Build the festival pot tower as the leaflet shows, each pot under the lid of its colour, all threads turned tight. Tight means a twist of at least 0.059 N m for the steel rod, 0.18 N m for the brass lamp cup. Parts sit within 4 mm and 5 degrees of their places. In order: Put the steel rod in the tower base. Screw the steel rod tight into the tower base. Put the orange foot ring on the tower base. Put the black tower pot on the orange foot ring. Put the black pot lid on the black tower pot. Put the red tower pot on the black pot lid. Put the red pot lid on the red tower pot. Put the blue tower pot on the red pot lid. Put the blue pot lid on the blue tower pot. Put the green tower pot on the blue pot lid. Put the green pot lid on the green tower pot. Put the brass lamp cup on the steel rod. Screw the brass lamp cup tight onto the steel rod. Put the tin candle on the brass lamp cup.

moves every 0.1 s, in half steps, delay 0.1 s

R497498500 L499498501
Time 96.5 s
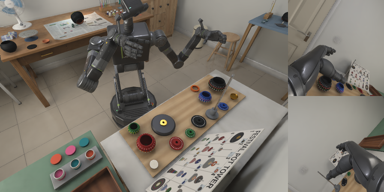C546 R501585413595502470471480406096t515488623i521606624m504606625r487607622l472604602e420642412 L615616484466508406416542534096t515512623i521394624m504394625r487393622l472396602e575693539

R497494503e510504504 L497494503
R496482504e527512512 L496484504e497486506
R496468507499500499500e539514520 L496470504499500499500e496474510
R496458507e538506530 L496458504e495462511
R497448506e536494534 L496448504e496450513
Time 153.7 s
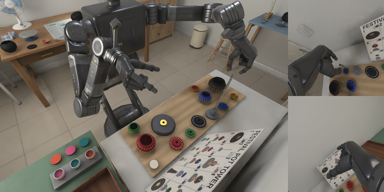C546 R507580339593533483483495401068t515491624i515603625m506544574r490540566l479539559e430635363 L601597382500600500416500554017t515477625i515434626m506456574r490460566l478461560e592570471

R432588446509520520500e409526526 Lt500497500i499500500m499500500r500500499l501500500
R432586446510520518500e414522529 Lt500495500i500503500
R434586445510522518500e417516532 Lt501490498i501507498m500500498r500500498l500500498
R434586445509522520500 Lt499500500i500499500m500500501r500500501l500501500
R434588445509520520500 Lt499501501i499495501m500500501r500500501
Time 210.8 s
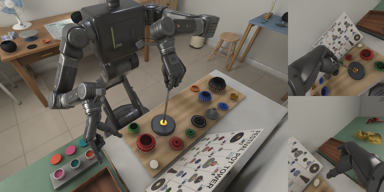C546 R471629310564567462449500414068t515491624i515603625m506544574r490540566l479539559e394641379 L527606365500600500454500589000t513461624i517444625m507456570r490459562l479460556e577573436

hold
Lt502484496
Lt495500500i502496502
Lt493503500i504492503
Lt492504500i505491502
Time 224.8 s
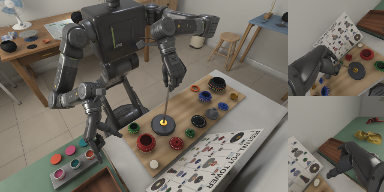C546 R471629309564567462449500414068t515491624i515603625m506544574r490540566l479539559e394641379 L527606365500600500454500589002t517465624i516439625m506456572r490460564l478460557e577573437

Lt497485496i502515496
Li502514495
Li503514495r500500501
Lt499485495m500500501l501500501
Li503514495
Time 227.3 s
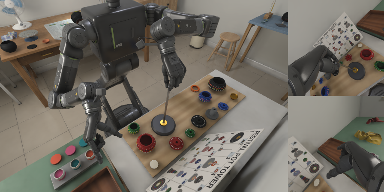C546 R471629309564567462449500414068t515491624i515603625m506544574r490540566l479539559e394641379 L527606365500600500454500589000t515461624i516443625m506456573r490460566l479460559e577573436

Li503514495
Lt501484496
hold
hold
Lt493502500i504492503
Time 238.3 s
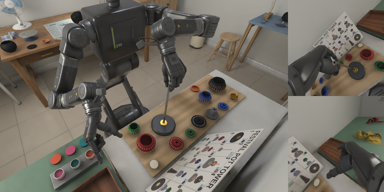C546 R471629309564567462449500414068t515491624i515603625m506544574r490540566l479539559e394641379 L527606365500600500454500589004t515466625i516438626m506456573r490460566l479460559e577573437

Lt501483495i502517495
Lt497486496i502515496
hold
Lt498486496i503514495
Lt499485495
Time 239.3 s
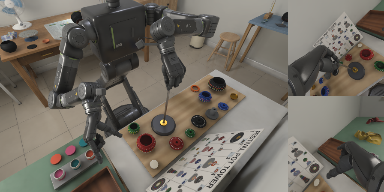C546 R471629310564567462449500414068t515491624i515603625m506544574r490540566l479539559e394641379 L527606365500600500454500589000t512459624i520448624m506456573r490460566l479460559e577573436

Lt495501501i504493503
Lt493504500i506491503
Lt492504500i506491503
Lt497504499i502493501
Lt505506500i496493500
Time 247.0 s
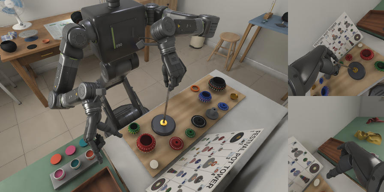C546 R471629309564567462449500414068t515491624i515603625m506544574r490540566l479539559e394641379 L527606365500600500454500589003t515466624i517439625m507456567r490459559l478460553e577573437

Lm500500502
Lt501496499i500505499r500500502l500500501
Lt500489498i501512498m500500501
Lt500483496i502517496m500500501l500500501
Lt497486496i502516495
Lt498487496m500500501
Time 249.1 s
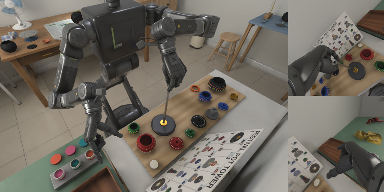C546 R471629309564567462449500414068t515491624i515603625m506544574r490540566l479539559e394641379 L528606365500600500454500589001t509464624i522441625m507456571r491459563l478460557e577573437

Lt504492498i498508498
Lt502485496i502515496
Lt501484495i503516495
Lt497486496
Li502515495
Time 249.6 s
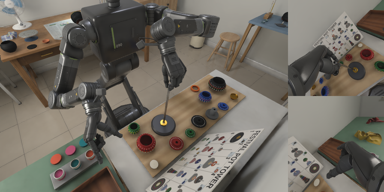C546 R471629309564567462449500414068t515491624i515603625m506544574r490540566l479539559e394641379 L527606365500600500454500589000t517462623i516443625m507456571r491459563l478460557e577573437

hold
Lt499485495i503515495
Lt500484495
hold
Li501513495
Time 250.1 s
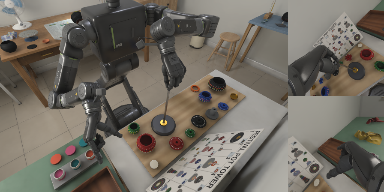C546 R471629309564567462449500414068t515491624i515603625m506544574r490540566l479539559e394641379 L527606365500600500454500589000t514461624i519446625m507456571r491459563l478460557e577573436

Lt503487496
hold
Lt494502500i503494502
Lt491503500i505492502
Lt492504500
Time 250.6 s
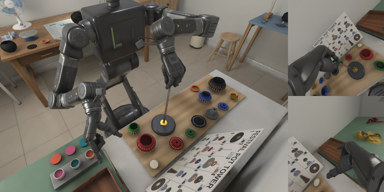C546 R471629310564567462449500414068t515491624i515603625m506544574r490540566l479539559e394641379 L527606365500600500454500589000t512458624i522451623m507456571r491459563l478460557e577573437

Lt498504500i500493501
Lt507506500i494494500
Lt511505500i490494500
Lt510502500i492498500
Lt506496499i496504499
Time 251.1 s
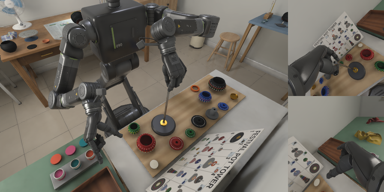C546 R471629309564567462449500414068t515491624i515603625m506544574r490540566l479539559e394641379 L528606365500600500454500589003t511465624i520440625m507456571r491459563l478460557e577573437

Lt502488497i500512497
Lt501483495i502517495
Lt497486496
Li502515495
Lt498486495i503515494
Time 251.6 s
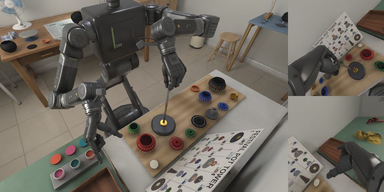C546 R471629309564567462449500414068t515491624i515603625m506544574r490540566l479539559e394641379 L527606365500600500454500589000t516461624i516443625m507456571r491459563l478460557e577573436

Lt499485495
hold
Lt500484495i503515495
hold
Li502514495
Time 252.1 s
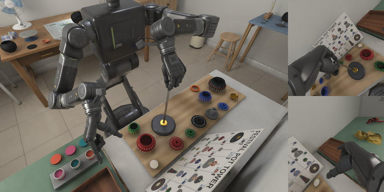C546 R471629309564567462449500414068t515491624i515603625m506544574r490540566l479539559e394641379 L527606365500600500454500589000t514461624i518444625m507456571r491459563l478460557e577573437

Lt502486496
Lt495501500i504494502
Lt492503500i506492502
Lt492503500
Lt496503500i502494501
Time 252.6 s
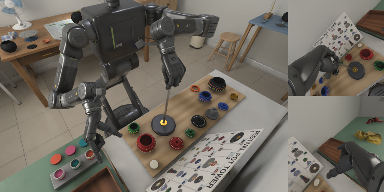C546 R471629310564567462449500414068t515491624i515603625m506544574r490540566l479539559e394642379 L527606365500600500454500589000t508461624i525446625m507456571r491459563l478460557e577573437

L501498501t504505500i496494500
Lt509506500i491494500
Lt511504500i491496500
Lt507499499i494501500
Lt504491498i499509498
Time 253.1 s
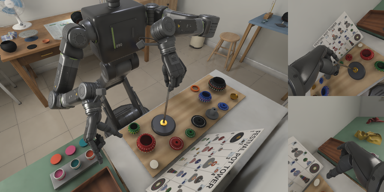C546 R471629309564567462449500414068t515491624i515603625m506544574r490540566l479539559e394641379 L527606365500600500454500589004t514466624i518439625m507456571r491459563l478460557e577573437

Lt501484496i502516496
Lt497485496i502516495
Li502515495
Lt498487495
Lt499486495i503515494
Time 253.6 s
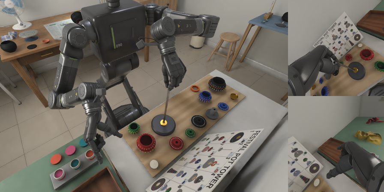C546 R471629309564567462449500414068t515491624i515603625m506544574r490540566l479539559e394641379 L527606365500600500454500589000t515461624i516443625m507456571r491459563l478460557e577573436

Lt500485495
Lt500484495i504515494
Li503515495
hold
Lt501487497
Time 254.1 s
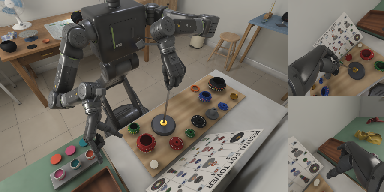C546 R471629310564567462449500414068t515491624i515603625m506544574r490540566l479539559e394641379 L527606365500600500454500589000t514458623i520449623m507456571r491459563l478460557e577573437

Lt495500501i503496502
Lt493501500i505495501
Lt491502499i506494501
Lt495502499i504494501
Lt501504499i498494500
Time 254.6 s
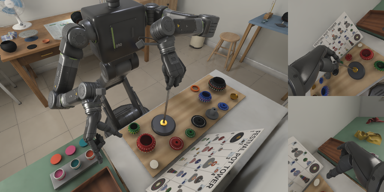C546 R471629310564567462449500414068t515491624i515603625m506544574r490540566l479539559e394642379 L527606365500600500454500589000t507460624i525446625m507456571r491459563l478460557e577573437

Lt508506500i493494500
Lt511505500i490496500
Lt509502500i492499500
Lt505494499i497506499
Lt502487497i501514497
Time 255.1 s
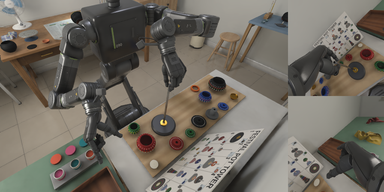C546 R471629309564567462449500414068t515491624i515603625m506544574r490540566l479539559e394641379 L527606365500600500454500589004t516466624i517439625m507456571r491459563l478460557e577573437

Lt501483495i503517495
Lt497486496
Li502515495
Lt498486495
Li502514494
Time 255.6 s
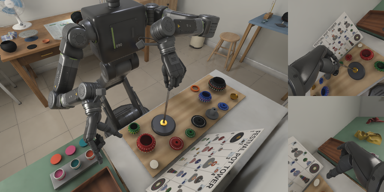C546 R471629309564567462449500414068t515491624i515603625m506544574r490540566l479539559e394641379 L527606365500600500454500589000t515461624i517444625m507456571r491459563l478460557e577573436

Lt500485495i503514494
Li504514494
Lt501484495i503514495
Lt501485496
Li500507498
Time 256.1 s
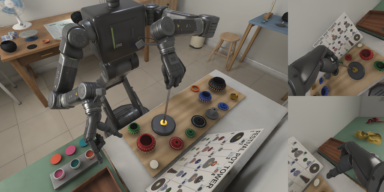C546 R471629310564567462449500414068t515491624i515603625m506544574r490540566l479539559e394642379 L527606365500600500454500589000t513457623i520452623m507456571r491459563l478460557e577573437

Lt494501500i504494502
Lt491503500i506493502
Lt492503499i506493501
Lt497503499i501493500
Lt506505500i495494500
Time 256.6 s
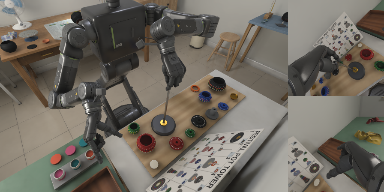C546 R471629310564567462449500414068t515491624i515603625m506544574r490540566l479539559e394642379 L527606365500600500454500589000t506461624i526445625m507456571r491459563l478460557e577573437

Lt510506500i490494500
Lt510504500i491497501
Lt506498499i495503500
Lt503489498i500511498
Lt501484496i502517495
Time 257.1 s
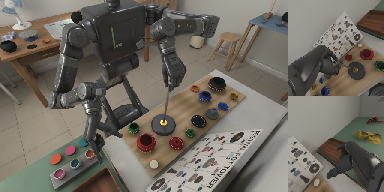C546 R471629309564567462449500414068t515491624i515603625m506544574r490540566l479539559e394641379 L527606365500600500454500589004t516466624i516439625m507456571r491459563l478460557e577573437

Lt497486496i502516495
Lt497487496
Lt498486495i503515494
hold
Lt500485495
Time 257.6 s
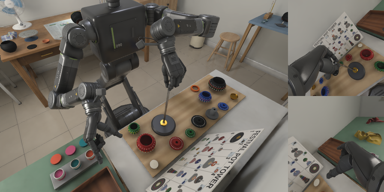C546 R471629309564567462449500414068t515491624i515603625m506544574r490540566l479539559e394641379 L527606365500600500454500589000t515461624i516444625m507456571r491459563l478460557e577573437

Lt500484495i503515494
Li503514495
Lt501484496
hold
Lt495501500i503495502
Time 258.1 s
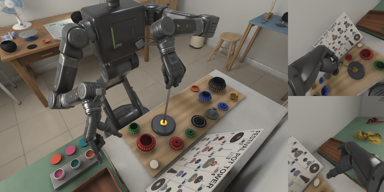C546 R471629310564567462449500414068t515491624i515603625m506544574r490540566l479539559e394641379 L527606365500600500454500589000t513457623i521452623m507456571r491459563l478460557e577573437

Lt493502500i505493502
Lt492503500i506493502
Lt496503500i503494501
Lt503505499i497494500
Lt508506500i491494500
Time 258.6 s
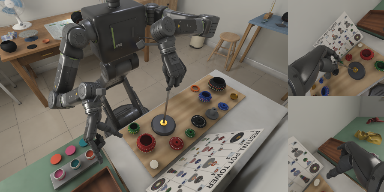C546 R471629309564567462449500414068t515491624i515603625m506544574r490540566l479539559e394642379 L528606365500600500454500589000t505461624i527444625m507456571r491459563l478460557e577573437

Lt511504500i490496500
Lt508500500i493500500
Lt504492498i498508498
Lt501485496i501515496
Lt501484495i503517495
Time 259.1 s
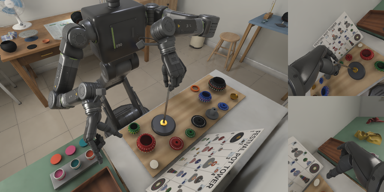C546 R471629309564567462449500414068t515491624i515603625m506544574r490540566l479539559e394641379 L527606365500600500454500589001t517464624i516441625m507456571r491459563l478460557e577573437

Lt498487496
Lt498487496
Lt498486495
Lt499485495i502514494
Lt500485495
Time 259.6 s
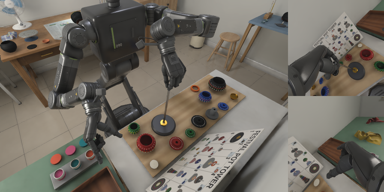C546 R471629309564567462449500414068t515491624i515603625m506544574r490540566l479539559e394641379 L527606365500600500454500589000t515461624i518445625m507456571r491459563l478460557e577573436

Li502513495
Lt502487497i501507498
hold
hold
Lt493501500i504495502
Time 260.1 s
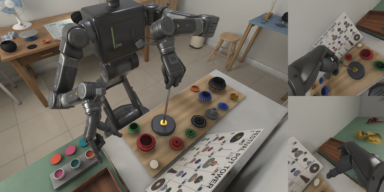C546 R471629310564567462449500414068t515491624i515603625m506544574r490540566l479539559e394641379 L527606365500600500454500589000t513458624i521451623m507456571r491459563l478460557e577573437

Lt491503499i506493501
Lt492503499i505493501
Lt499504499i500493500
Lt507506500i494493501
Lt511505500i490495500
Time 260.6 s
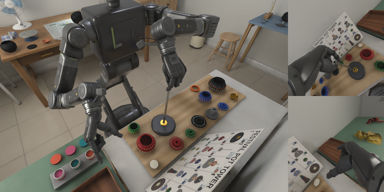C546 R471629310564567462449500414068t515491624i515603625m506544574r490540566l479539559e394642379 L528606365500600500454500589000t505461624i526444625m507456571r491459563l478460557e577573437

Lt510502500i492498500
Lt505496499i496505499
Lt502488497i500512497
Lt500484496i502517496
Lt497486496
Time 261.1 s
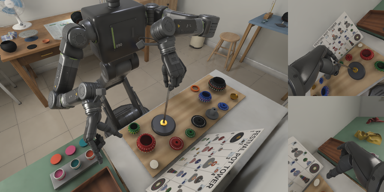C546 R471629309564567462449500414068t515491624i515603625m506544574r490540566l479539559e394641379 L527606365500600500454500589000t517462623i516442625m507456571r491459563l478460557e577573437

Li502515495
Lt498486495i503515494
hold
Lt500485495i504515494
Lt500484495
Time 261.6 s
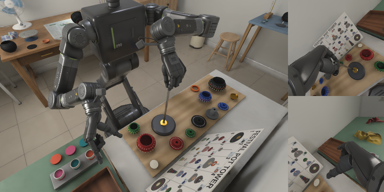C546 R471629309564567462449500414068t515491624i515603625m506544574r490540566l479539559e394641379 L527606365500600500454500589000t515461624i517444625m507456571r491459563l478460557e577573436

hold
Lt502487496i500508497
Lt502487497
Lt495501500i503495502
Lt492503500i505493502
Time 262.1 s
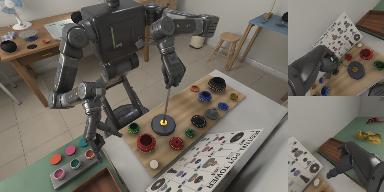C546 R471629310564567462449500414068t515491624i515603625m506544574r490540566l479539559e394641379 L527606365500600500454500589000t512458624i521451623m507456571r491459563l478460557e577573437

Li506493502
Lt496503500i502493501
Lt504505500i496494500
Lt510506500i491494500
Lt511504500i491496500
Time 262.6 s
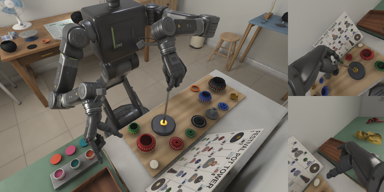C546 R471629309564567462449500414068t515491624i515603625m506544574r490540566l479539559e394642379 L528606365500600500454500589000t506463624i525442625m507456571r491459563l478460557e577573437

Lt507499499i494501499
Lt503491498i499509498
Lt501484496i502516496
Lt498485496i503516496
Li502515495
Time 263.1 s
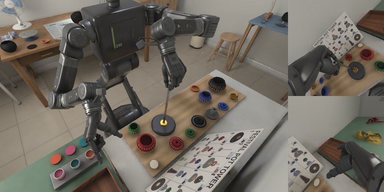C546 R471629309564567462449500414068t515491624i515603625m506544574r490540566l479539559e394641379 L527606365500600500454500589000t517462623i516443625m507456571r491459563l478460557e577573437

hold
Lt499486495i502514494
hold
Lt501485495
Li501507497
